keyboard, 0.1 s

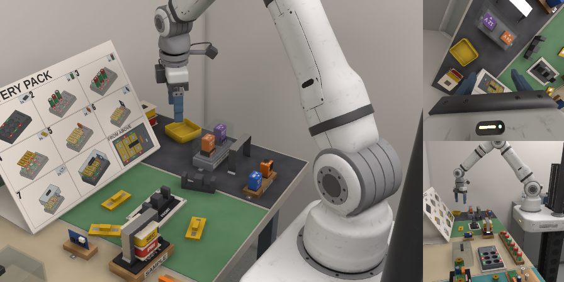R -76 677 1215, 0 100 0, 21 0 -98, 79. Base. Camera 820, 1 54 84, 100 -2 0

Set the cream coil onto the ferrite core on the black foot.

> a6 f2 w22 q4
